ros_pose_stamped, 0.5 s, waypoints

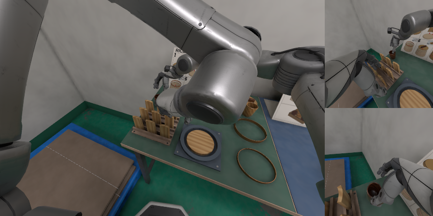R 679 87 110, -18 32 -93, 87 50 0, 75, tips 11 5 134, 25 96 136, 7 96 135, -11 43 71. L 408 -10 214, 27 -19 -94, -60 -80 -1, 67, tips 12 -9 134, 26 -92 136, 7 -92 136, -11 -44 71. Base. Head 6 43. Camera 138 8 495, 72 8 -69, 11 -99 0
right_pose: {position: {x: 0.6788, y: 0.0866, z: 0.1101}, orientation: {x: -0.493, y: -0.850, z: -0.092, w: 0.162}}
right_gripper: {position: 0.0750}
right_thumb: {thumb_x: 0.0111, thumb_y: 0.0052, thumb_z: 0.1341}
right_index: {index_x: 0.0254, index_y: 0.0964, index_z: 0.1356}
right_middle: {middle_x: 0.0071, middle_y: 0.0964, middle_z: 0.1354}
right_ring: {ring_x: -0.0106, ring_y: 0.0434, ring_z: 0.0711}
left_pose: {position: {x: 0.4083, y: -0.0103, z: 0.2137}, orientation: {x: 0.936, y: -0.310, z: 0.161, w: 0.049}}
left_gripper: {position: 0.0668}
left_thumb: {thumb_x: 0.0118, thumb_y: -0.0092, thumb_z: 0.1340}
left_index: {index_x: 0.0257, index_y: -0.0922, index_z: 0.1356}
left_middle: {middle_x: 0.0067, middle_y: -0.0922, middle_z: 0.1356}
left_ring: {ring_x: -0.0106, ring_y: -0.0437, ring_z: 0.0711}
base: {forward: 0.0000, left: 0.0000, turn_left: 0.000}
head: {pan: 0.111, tilt: 0.759}

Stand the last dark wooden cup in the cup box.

right_pose: {position: {x: 0.6748, y: 0.0870, z: 0.0763}, orientation: {x: -0.493, y: -0.851, z: -0.092, w: 0.157}}
right_gripper: {position: 0.0611}
right_thumb: {thumb_x: 0.0126, thumb_y: 0.0120, thumb_z: 0.1341}
right_index: {index_x: 0.0253, index_y: 0.0893, index_z: 0.1356}
right_middle: {middle_x: 0.0071, middle_y: 0.0875, middle_z: 0.1355}
right_ring: {ring_x: -0.0106, ring_y: 0.0433, ring_z: 0.0705}
left_pose: {position: {x: 0.4085, y: -0.0102, z: 0.2136}, orientation: {x: 0.936, y: -0.310, z: 0.161, w: 0.048}}
left_gripper: {position: 0.0669}
left_thumb: {thumb_x: 0.0119, thumb_y: -0.0089, thumb_z: 0.1340}
left_index: {index_x: 0.0257, index_y: -0.0923, index_z: 0.1356}
left_middle: {middle_x: 0.0067, middle_y: -0.0923, middle_z: 0.1356}
left_ring: {ring_x: -0.0106, ring_y: -0.0438, ring_z: 0.0710}
base: {forward: 0.0001, left: 0.0002, turn_left: 0.000}
